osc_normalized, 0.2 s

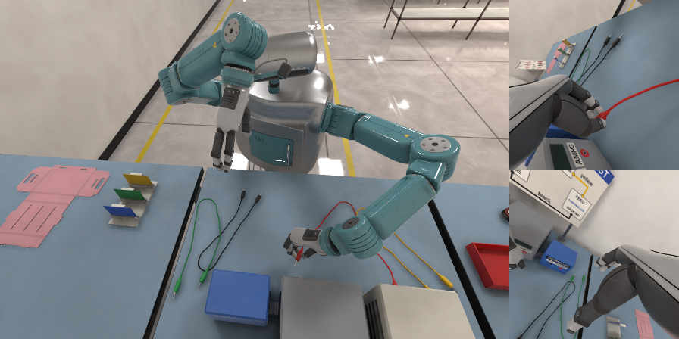R 494 45 1189, 0 0 -100, 100 0 0, 96, tips 15 -12 123, 21 106 124, 4 106 125. L 551 245 895, 14 -1 -99, 7 100 0, 7, tips 15 -35 124, 22 -57 126, 4 -59 125. Base. Camera 810 245 1556, -57 -29 -77, -41 91 -4

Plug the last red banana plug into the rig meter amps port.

[0.000, 0.000, 0.000, 0.000, 0.000, 0.000, -1.00, 0.000, 0.000, 0.000, 0.000, 0.000, 0.000, 0.000, 0.000, 0.000, -0.008, -0.041, -0.032, 0.010, 0.000, 0.332, 1.00, 0.000, 0.000, 0.000, 0.000, 0.000, 0.000, 0.000, 0.000, 0.000, 0.000, 0.000, 0.000]
